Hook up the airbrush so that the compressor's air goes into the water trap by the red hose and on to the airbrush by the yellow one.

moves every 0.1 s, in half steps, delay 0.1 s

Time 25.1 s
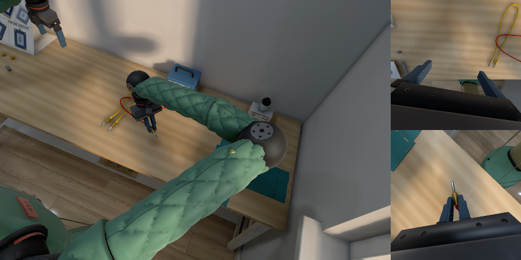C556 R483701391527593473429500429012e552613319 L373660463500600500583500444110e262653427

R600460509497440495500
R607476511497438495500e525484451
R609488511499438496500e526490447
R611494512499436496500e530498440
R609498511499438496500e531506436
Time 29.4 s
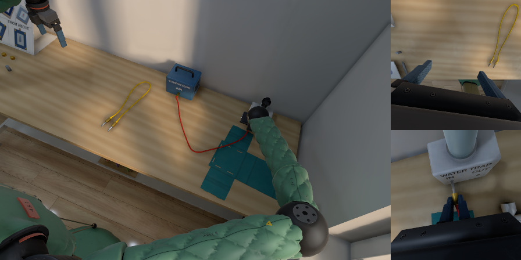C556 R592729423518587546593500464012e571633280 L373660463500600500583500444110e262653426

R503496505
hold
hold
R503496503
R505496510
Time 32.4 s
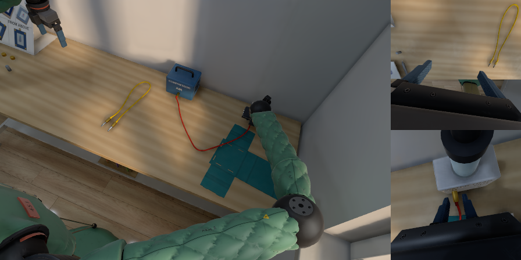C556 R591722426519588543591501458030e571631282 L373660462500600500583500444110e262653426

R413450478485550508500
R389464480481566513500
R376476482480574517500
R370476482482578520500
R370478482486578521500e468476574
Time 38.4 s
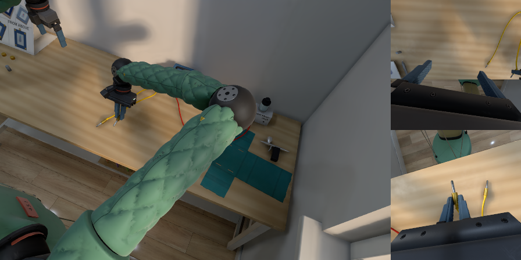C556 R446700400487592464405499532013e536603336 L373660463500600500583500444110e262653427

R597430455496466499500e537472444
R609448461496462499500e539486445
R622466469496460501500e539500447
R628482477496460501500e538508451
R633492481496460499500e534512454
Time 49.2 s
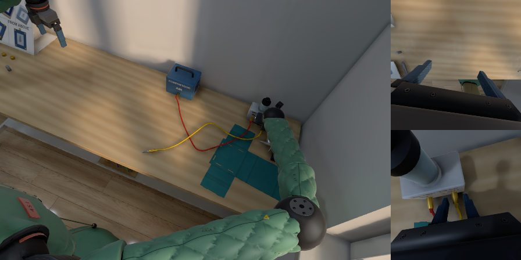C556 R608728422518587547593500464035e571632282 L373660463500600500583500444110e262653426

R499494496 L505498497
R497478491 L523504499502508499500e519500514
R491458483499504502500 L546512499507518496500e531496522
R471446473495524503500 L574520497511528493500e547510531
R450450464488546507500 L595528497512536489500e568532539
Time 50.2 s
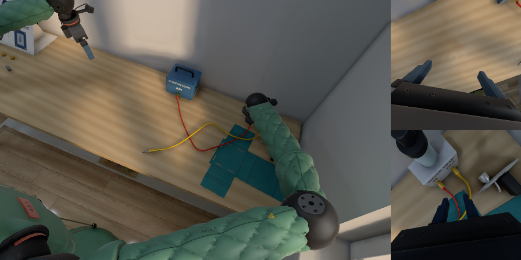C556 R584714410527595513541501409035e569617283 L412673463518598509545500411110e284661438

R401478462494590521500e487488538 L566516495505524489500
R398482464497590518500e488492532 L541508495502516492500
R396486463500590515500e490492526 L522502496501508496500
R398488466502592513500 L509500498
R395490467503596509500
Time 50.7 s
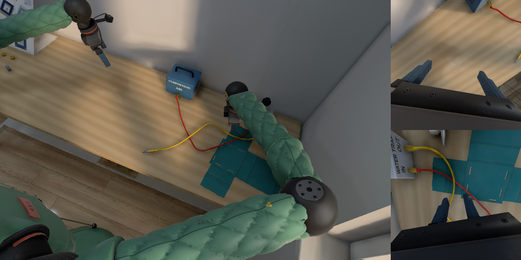C556 R557710401515599495460501408035e567612285 L422676462524597508532500405110e291665441

R395496467501594504500e490494526
R397500468499592502500e488492532
R395502467496594501500e487494536
R399504468494592500500e487498538
R397508468492594500500e487502538
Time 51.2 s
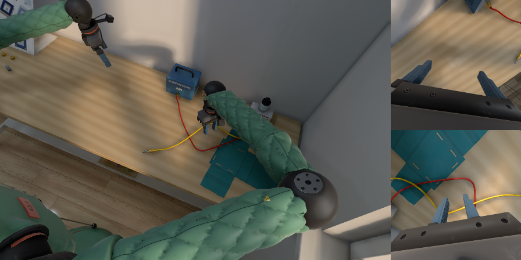C556 R532711394506599486407500463035e565609290 L422676462524597508533500405110e291665441

R398508466490594499500e487502536
R398508466489592501500e488502532
R396508469491592503500e489504530
R394510469490594505500e494506521 L501496496
R396510471491592508500e499508512
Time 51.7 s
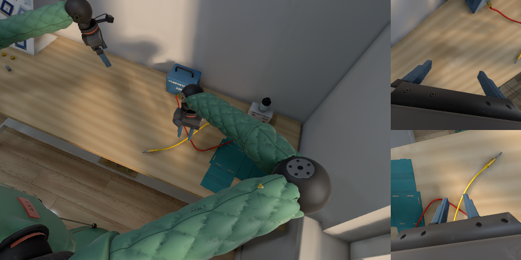C556 R502714385487597479416501555035e562607295 L422676462524597508533500405110e291665441

R400508472493588508500e500508508
R403508476495588509500e498504506
R416506480497574510500
R440504484498554508500
R465500492499534504500
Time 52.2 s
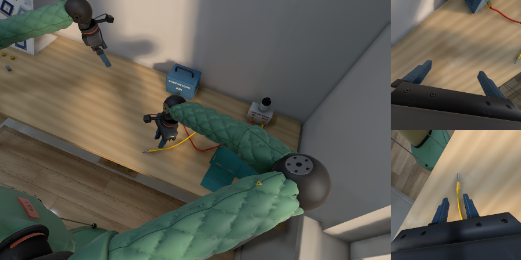C556 R479716380469595490471500596035e562605295 L422676462524597508533500405110e291665441

R483498495499516502500
R492498498501506502500
hold
hold
R501496496500500500500
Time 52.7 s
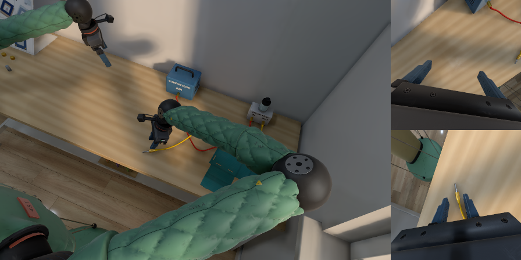C556 R476716380467594493479500598035e562605295 L422676462524597508533500405110e291665441

hold
hold
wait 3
L502494494
hold
hold
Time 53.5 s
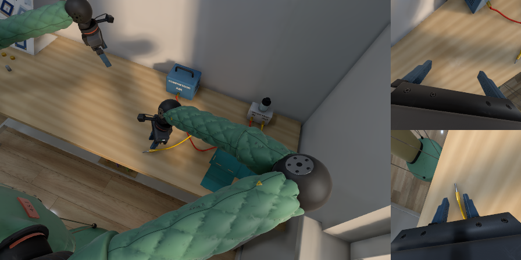C556 R476716380467594493479500598035e562605295 L422676462524597508533500405110e291665441

L499496496
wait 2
R501516498
R500536500499502502500
R502554501499502504500
R502560501501500504500
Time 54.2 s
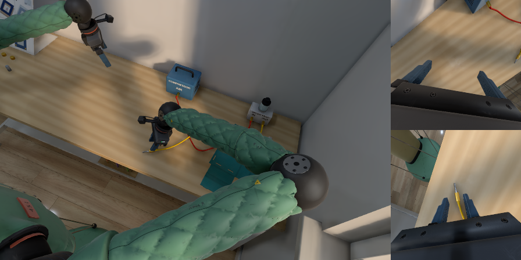C556 R477725380465594492479500598035e563610297 L422676462524597508533500405110e291665441

R501550498
R499534498e495526524
R499520498500500500500e497516518
R501510498
hold
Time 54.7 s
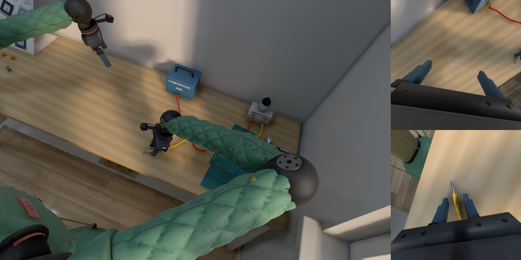C556 R476733380465593492479500598035e563615300 L422676462524597508533500405110e291665441

hold
hold
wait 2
R499498498500500500465
hold
hold
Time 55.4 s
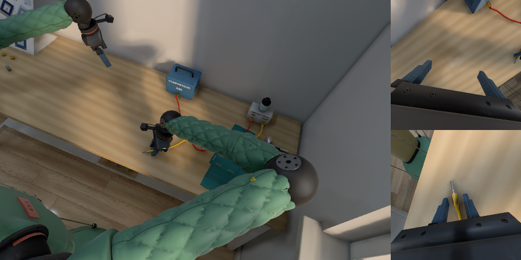C556 R476733381465593492479500598031e562615300 L422676462524597508533500405110e291665441

hold
hold
hold
R503486497
R509466498
R516436501500486500500
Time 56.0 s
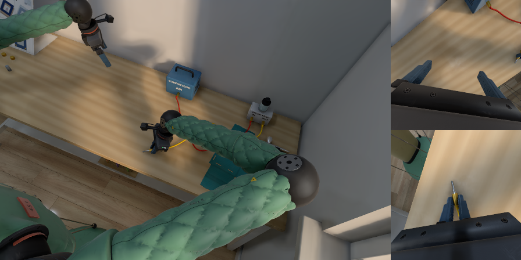C556 R478728381465593492478500598013e563613298 L422676462524597508533500405110e291665441

R524408503499466502500
R532390505499448502500
R538382505499436502500e492472500 L501496498
R542388506498424501500e485470516
R544402507498414501500e481476528
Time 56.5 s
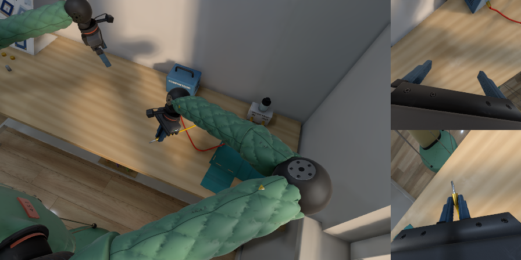C556 R486703382471593476435500576013e562605294 L422676462524597508533500405110e291665441

R544424507498410501500e480486538
R544442507498406501500e479490542
R540460506498408499500e479492544
R538472505498408499500e480496540
R538478507498408499500e483498535
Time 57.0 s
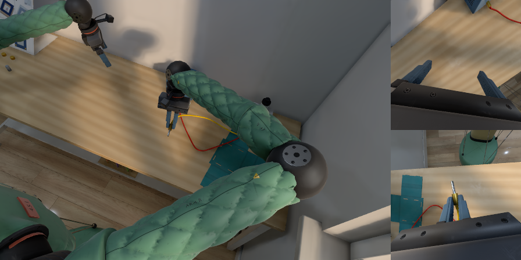C556 R498688385502592460400499495013e558600300 L422676462524597508533500405110e291665441

R539482509499406498500e485498529
R538482511501408498500e491496516
R536482513501410498500e493494508
R535482515501410498500e498496499
R533482514498410499500e502496492
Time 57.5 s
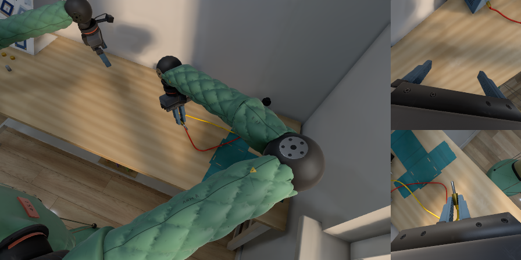C556 R508684389532591475438500422013e557597301 L422676462524597508533500405110e291665441

R528486512498424499500
R520488510500444500500
R513492504502464501500
R508494502502480501500
R502496499500490500500
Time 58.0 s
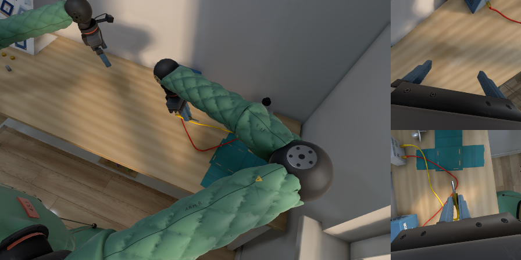C556 R512682391539591489473500404013e559596296 L422676462524597508533500405110e291665441

R501496498
hold
hold
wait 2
B501502491
B503507475
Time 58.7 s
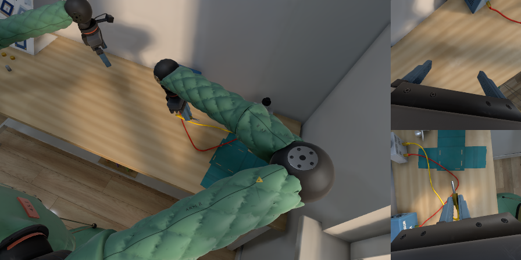C556 R514682389540591488471500404013e559596295 L426676462525597507531500405110e293665442

B505512459
B506516446
B507518439
B508518438
B507516443
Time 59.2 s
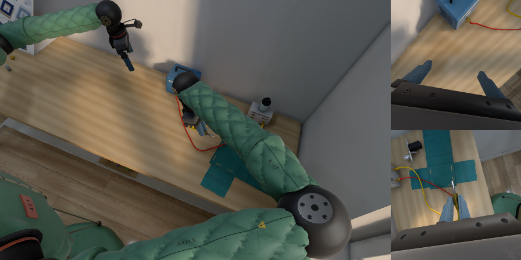C556 R530682370536591481454500411013e556596268 L456676458525597503513499401110e323665463

B505512454
B503508472
L497494495501502498500
hold
hold
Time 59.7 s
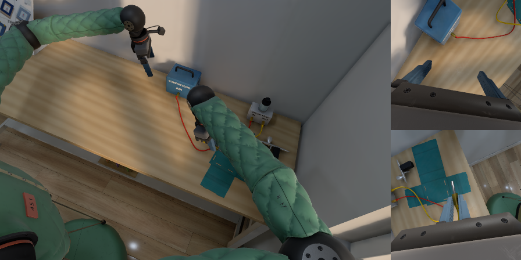C556 R536682359535591478446500416013e553596255 L470676453526597500503500400110e338665470

hold
L503498497
hold
hold
hold
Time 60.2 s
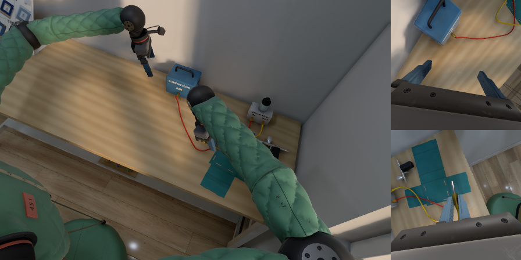C556 R536682359535591478446500416013e553596255 L471676453526597500503500400110e339665470

hold
hold
hold
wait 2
R521498494500488500500 L522502490501500498460
R543498488498476501500 L546510480501502496460
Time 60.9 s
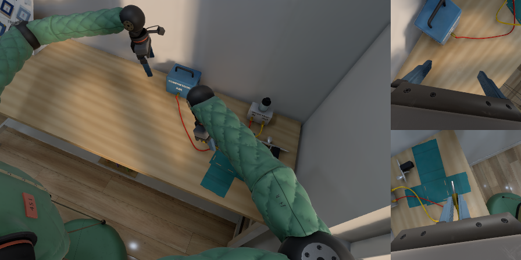C556 R538682359535591479449499414013e553597254 L472676453527596500503500400110e340665470

R575498480498460501500 L578518469501504496460
R599498477498446501500 L599524460500504494460
R610498474496440501500e507518427 L609528457500504492460
R612496473496436501500 L609528457501504490460
R607496475496436499500 L608526459501504490466
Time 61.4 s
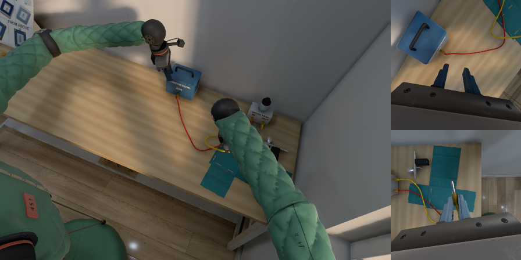C556 R563682354540591493495495400013e555601235 L497683443532595499499500400016e363673469

R607502477494434498500 L611528458501504490500e602526478
R599518483495436496500 L610526459501504490500
R593532488497436497500 L611528458500504492500
R581554495497436497500e507542477 L610530459500504492500
R566570503497438497500 L610528459501504490500
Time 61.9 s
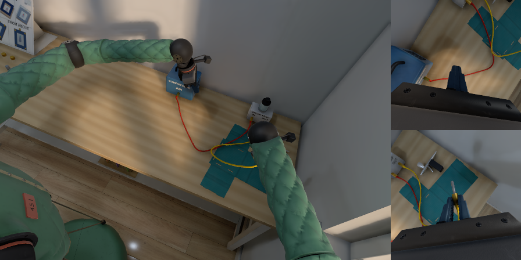C556 R591692350539591516557490418013e555610219 L531693431540592498495500400000e389678462

R549580510497442495500 L607528461499504489500
R536590513497446495500 L606528460499504489500
R527596516497450495500 L607528461501504490500e593514452
R523598519499452498500 L609528461501506490500
R520592523499458498500e514546546 L609526461499506489500
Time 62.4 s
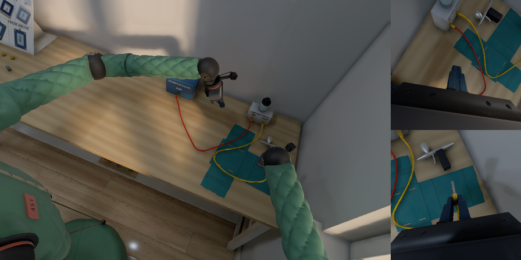C556 R602717353531590530587486453013e558622219 L561701420547588495490500401000e412682450

R517584526501466496500 L607528461499504489500
R510562528501480498500 L606526460501502490500
R505546524500492500500 L606526460501504490500
R501524519 L607526461498504491500
R499514510 L609528461498504491500e596492416
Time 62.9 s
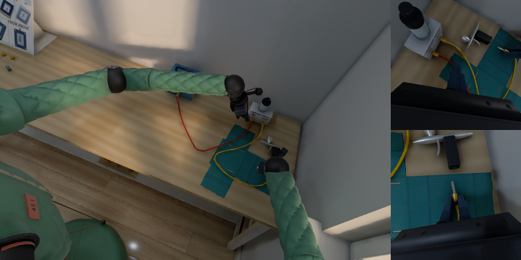C556 R605731359528590534592485465013e560629227 L588708410552585492486499401000e435684433

L607526461499504489500
L607526461501504490500
L607528461501504490500
L603524464499504489500
L577518473498502491500
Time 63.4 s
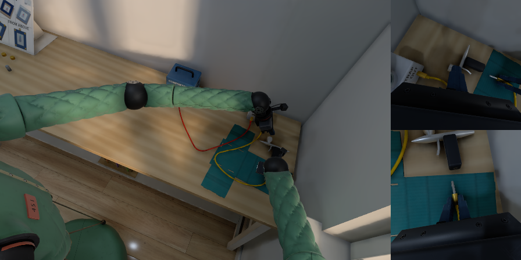C556 R605731359528590534592485465013e560629228 L617716399558581489482499402000e457680409

L554512480
L528504491501500496500
L512498495501500496500
hold
L498496499
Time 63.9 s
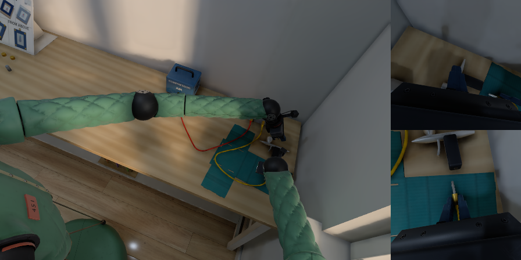C556 R605731359528590534592485465013e560629228 L626719396560579488481500402000e465677399

hold
hold
hold
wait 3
R496496501
R495496503
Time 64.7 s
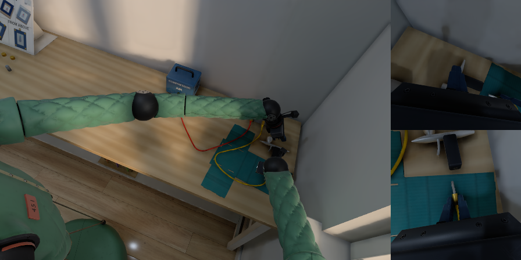C556 R605731359528590534592485465013e560629228 L626719396560579489481500402000e465677399

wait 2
R496496499
hold
R500496500 L496502501
R506496502501502498500 L496516501500502500500
R510498503 L498530499
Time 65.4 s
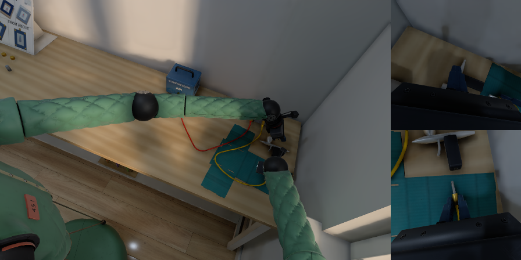C556 R605731360528590534592485464013e560630228 L626721396560579488481500402000e465678398

R514498502 L498538499500502500500
R514498502 L496534501
R510496503 L494526500
R504494507 L492516498
R503494511 L492508500
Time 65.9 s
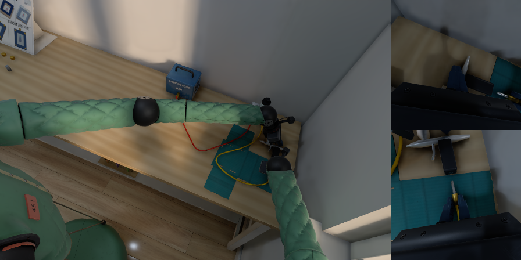C556 R609731361528590534592485464013e560630230 L626731396560579488480500402000e466681395

R502496513 L494502500
R504496514
R504496516500500500500
R502496515
R502496515
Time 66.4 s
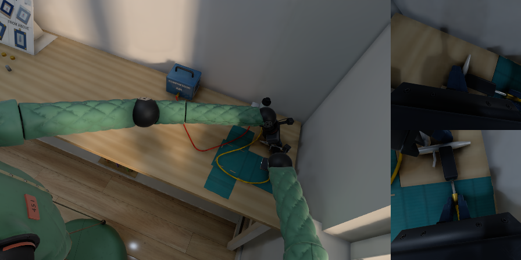C556 R611732365528590534592485464013e561631234 L627732396560579488480500402000e466681394

R502496513
R502496509
R499496504
hold
hold
R500496506 L492492498
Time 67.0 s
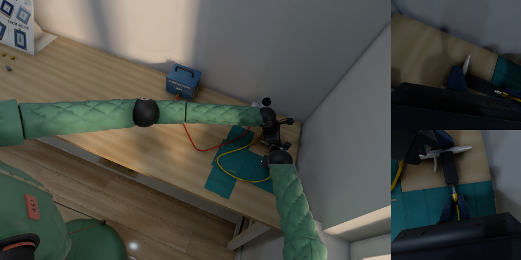C556 R611731367528590534592485464013e561631236 L627731396560579488480500402000e466681394

R502496513 L493494496
R503496518 L493494496
R504496520e501512538 L493494489
R504498522e501510540 L491494487
R504496522 L491494487
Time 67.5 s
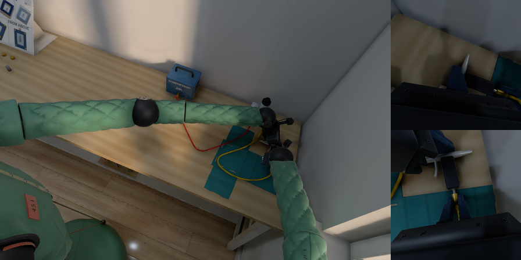C556 R613731370528590533592485464013e561630240 L626731396560579489480501402000e465682395

R507496525 L491494483
R509496528 L492494479
R504496522
hold
R502496513
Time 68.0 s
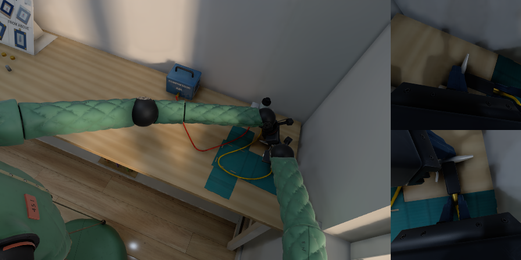C556 R613732372528591532592485464013e561631243 L626731395561579489481502402000e465682395

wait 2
R500496508 L493494488
R499496504 L494494492
R496496499 L497494497
R495496494 L496494501
R495496494 L495494503
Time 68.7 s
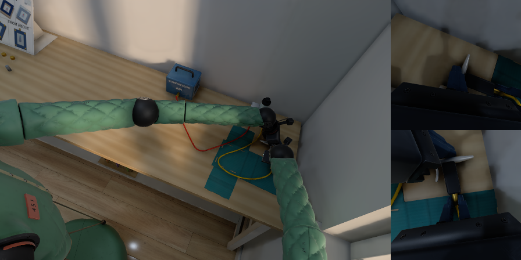C556 R613732371528590534592485464013e561631242 L626732396560579488480500402000e465682395

hold
hold
hold
R496494499500500500528
hold
hold
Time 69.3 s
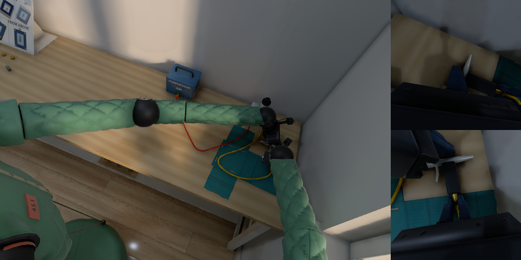C556 R613731371528590533592485464040e561631241 L626731396560579488480500402000e466681394

R496496501
R496494501 L494492500
R491480495 L491476502
R489462488 L486458504e510476495
R485444481 L481440509e501472511
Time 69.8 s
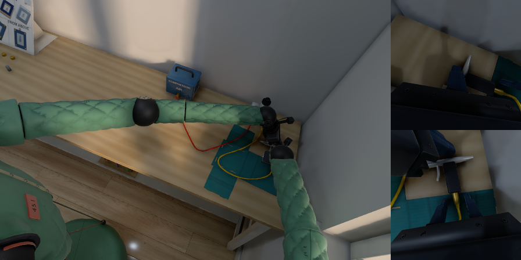C556 R612727370528590534592485464041e561629239 L625726396560579488480500402000e464680397

R481432473 L474430511
R482422463 L462420510
R483416458 L452416507
R484418456e493476460 L447418509
R485424458e492476464 L450424506
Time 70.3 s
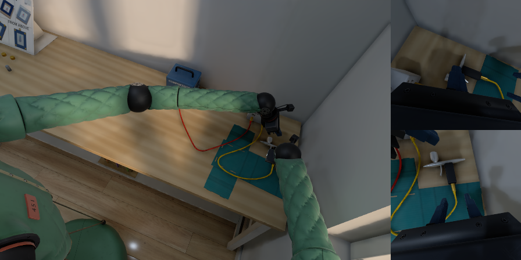C556 R608706359528590534592485464041e558620225 L615706399560579488480501402000e456678413

R489442467 L459442505
R492460479 L470462502
R495476488 L483478501
R498486493 L491486503
hold
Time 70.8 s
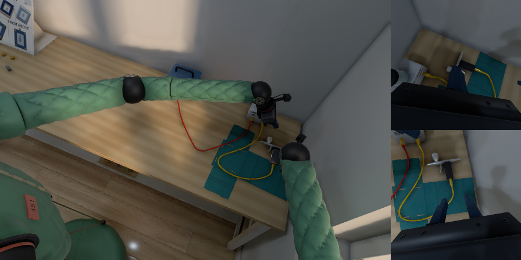C556 R607699355528590534592485464041e557617218 L610699400560579488480500402000e451677419

R496494501 L496494499
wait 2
R496496499
hold
L496496501
hold
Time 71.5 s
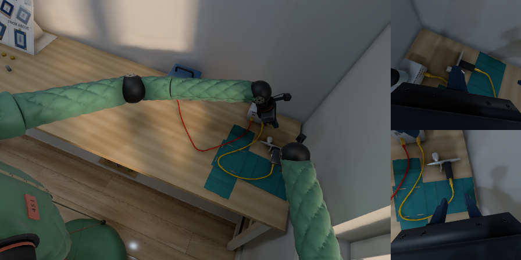C556 R607699355528590534592485464041e557617218 L609699400560579488480500402000e451677419

R496496499
L496496501
R498496499
hold
L496496499
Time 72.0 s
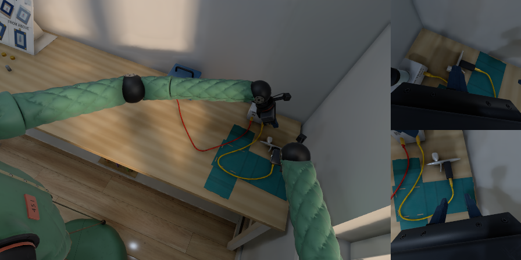C556 R607699355528590534592485464041e557617218 L609699400560579488480500402000e451677420

hold
hold
hold
hold
hold
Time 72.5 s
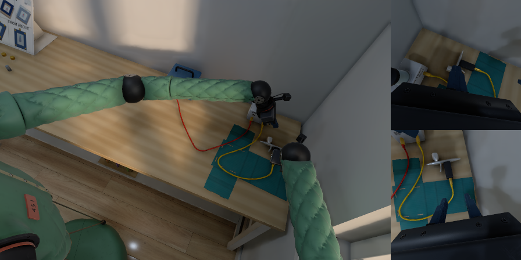C556 R607699355528590534592485464041e557617218 L609699400560579488480500402000e451677420

done
